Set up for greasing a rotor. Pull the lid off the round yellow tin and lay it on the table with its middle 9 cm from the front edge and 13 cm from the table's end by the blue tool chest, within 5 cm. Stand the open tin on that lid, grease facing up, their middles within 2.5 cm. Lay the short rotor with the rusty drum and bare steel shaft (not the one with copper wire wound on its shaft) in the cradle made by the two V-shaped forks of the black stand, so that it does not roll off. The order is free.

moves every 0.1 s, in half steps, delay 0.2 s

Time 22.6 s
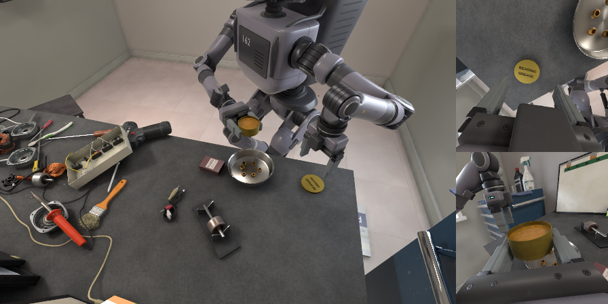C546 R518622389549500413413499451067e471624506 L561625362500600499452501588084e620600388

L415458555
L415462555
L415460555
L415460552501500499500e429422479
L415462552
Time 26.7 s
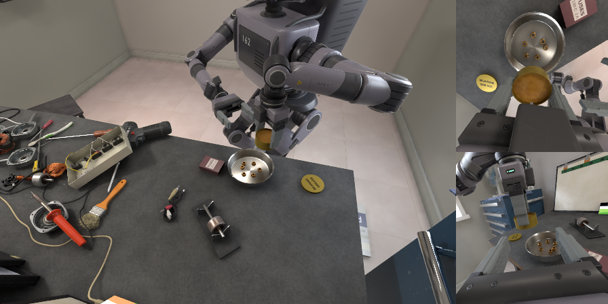C546 R510622403549500413413500451084e458623520 L533621375500600499452501588067e605587379

L589524458e556572537
L588528457497500500500e549566541
L587534455e545556543
L571534460e536542537
L554532469
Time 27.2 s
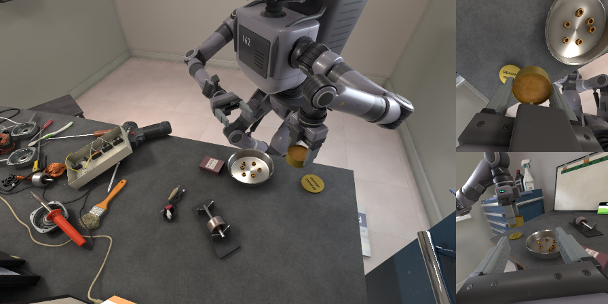C546 R510622404549500413413500451084e458623520 L557629364500600499452501588067e619605389

L532522481
L514510491
hold
hold
hold
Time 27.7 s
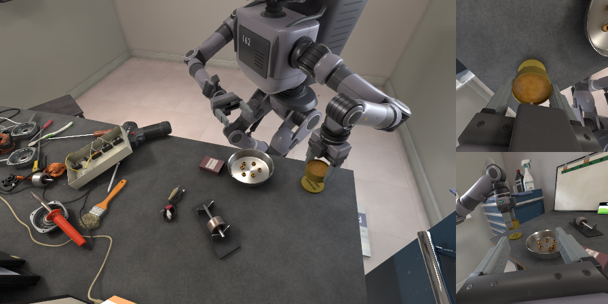C546 R510622404549500413413500451084e458623520 L567635358500600499452501588067e623610393

hold
hold
L499498499
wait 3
L501520501501500501500
L501542501503500500500
L501552501
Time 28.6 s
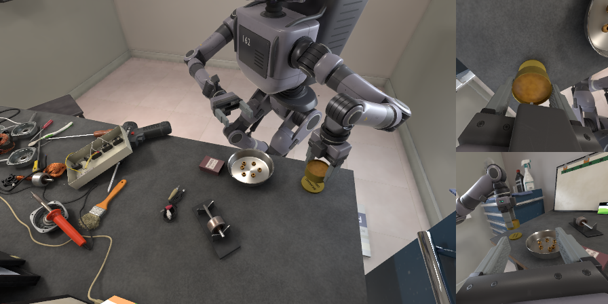C546 R510622404549500413413500451084e458623520 L566635358500600499452501588067e623610393

L500548500
L501534501
L500518500
L500506500
L500502500
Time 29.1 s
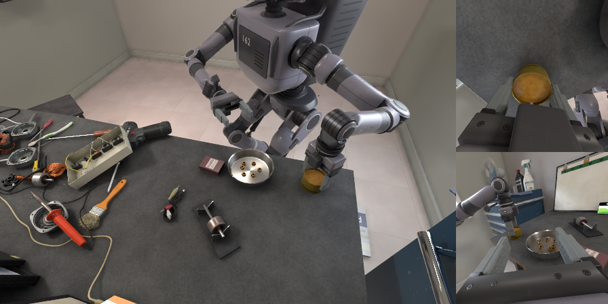C546 R510622404549500413413500451084e458623520 L567646358500600500452500588067e625612396

hold
hold
L500500500500500500517
hold
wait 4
L500490500500500500510
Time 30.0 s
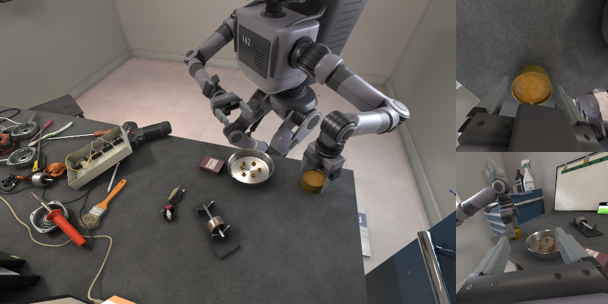C546 R510622404549500413413500451084e458623520 L567647358500600500452500588084e625612396

L500470500
L500442500
L500420500e490468479
L500416500e498450482
L501430501e498444484
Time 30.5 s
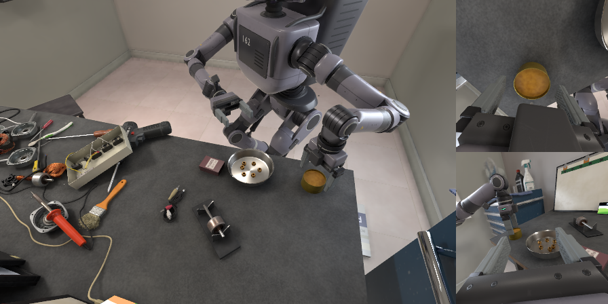C546 R510622404549500413413500451084e458623520 L567638358500600500452500588094e623609393

L500456500e500460492
L499482499e498482496
Le499496499
hold
hold
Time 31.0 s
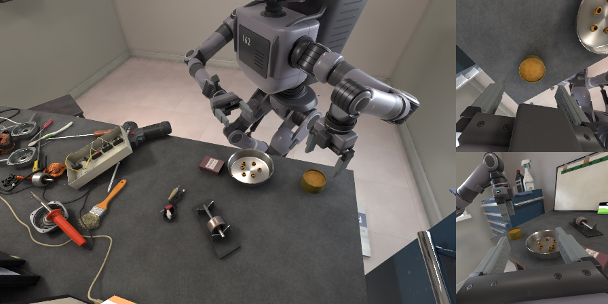C546 R510622404549500413413500451084e459623520 L567625358500600500452500588094e623601391

hold
hold
L501502501
hold
hold
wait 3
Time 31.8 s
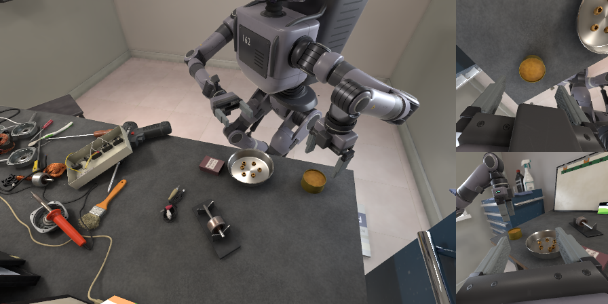C546 R510622404549500413413500451084e459623520 L567626358500600500452500588094e623601391

hold
hold
hold
hold
hold
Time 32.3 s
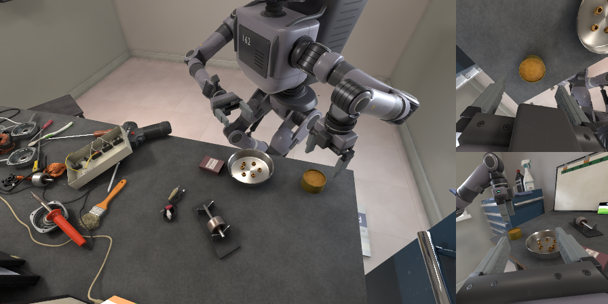C546 R510622404549500413413500451084e459623520 L567626358500600500452500588094e623601391

done
